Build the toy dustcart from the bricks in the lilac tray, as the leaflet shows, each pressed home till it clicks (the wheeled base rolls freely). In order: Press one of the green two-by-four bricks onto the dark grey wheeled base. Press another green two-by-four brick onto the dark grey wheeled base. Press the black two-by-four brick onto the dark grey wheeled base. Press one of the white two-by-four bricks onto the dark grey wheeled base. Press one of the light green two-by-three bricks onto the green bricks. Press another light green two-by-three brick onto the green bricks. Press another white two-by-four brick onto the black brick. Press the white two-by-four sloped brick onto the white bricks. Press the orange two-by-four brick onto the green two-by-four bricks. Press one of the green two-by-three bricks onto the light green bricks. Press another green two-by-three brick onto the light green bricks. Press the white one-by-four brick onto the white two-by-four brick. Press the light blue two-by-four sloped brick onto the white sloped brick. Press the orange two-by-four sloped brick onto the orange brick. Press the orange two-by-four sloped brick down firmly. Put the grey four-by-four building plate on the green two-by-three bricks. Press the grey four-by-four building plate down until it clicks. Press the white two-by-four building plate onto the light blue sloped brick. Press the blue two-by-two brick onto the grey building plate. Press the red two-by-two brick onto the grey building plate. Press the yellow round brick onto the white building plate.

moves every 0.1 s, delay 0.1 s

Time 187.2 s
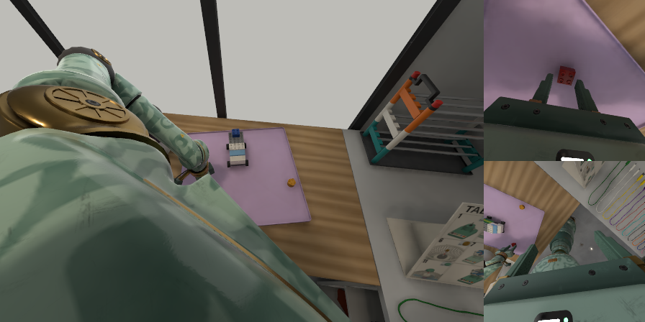C556 R585542269500600499569500427110e609497201 L463661328500600500448500586044e418552342 E547556

L498506502
L498509501
L499510500
L500508499
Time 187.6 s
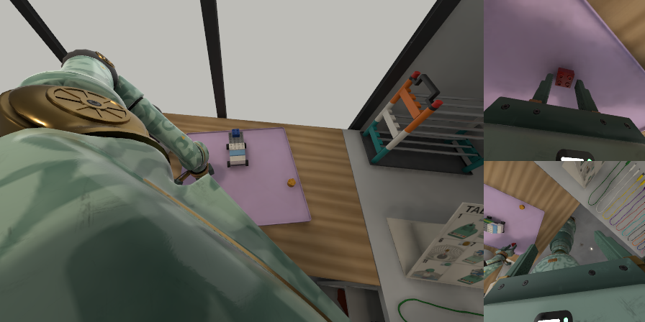C556 R585542269500600499569500427110e609497201 L462664329500600500449500586044e419553342 E547556

L500505500
L500502500
hold
hold
hold
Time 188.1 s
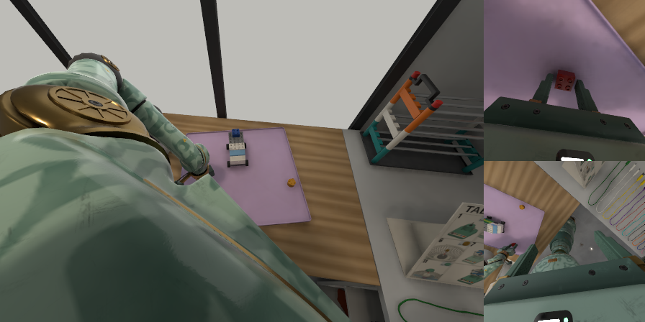C556 R585542269500600499569500427110e609497201 L462666328500600500448500586044e420555342 E547556

L500500500500501500476
hold
hold
hold
L500496500500499500500
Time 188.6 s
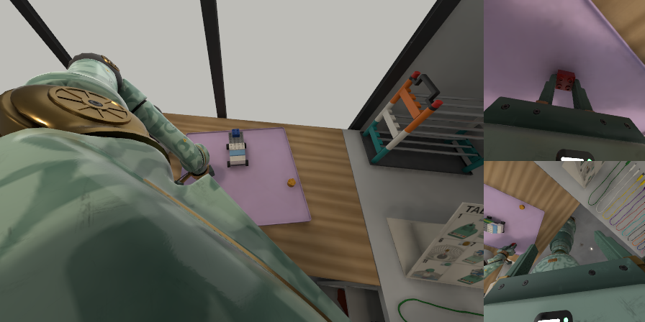C556 R585542269500600499569500427110e609497201 L462666328500600500449500586031e420555342 E547556

L500490501
L503482506500496500500
L509475513500490500500
L516471523499483500500
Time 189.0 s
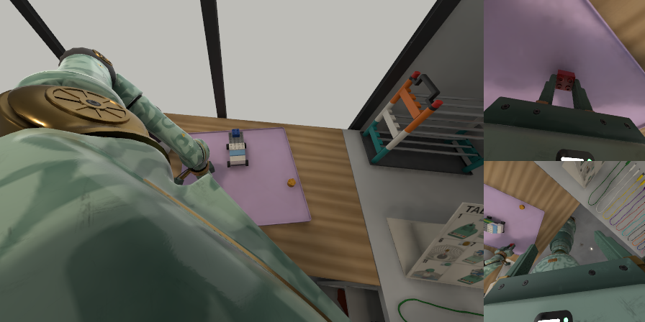C556 R585542269500600499569500427110e610497201 L463661330500600500445500584031e418552342 E547556

L523469533499476500500
L526468539500470500500
L528470540500467500500
L528471540500466500500
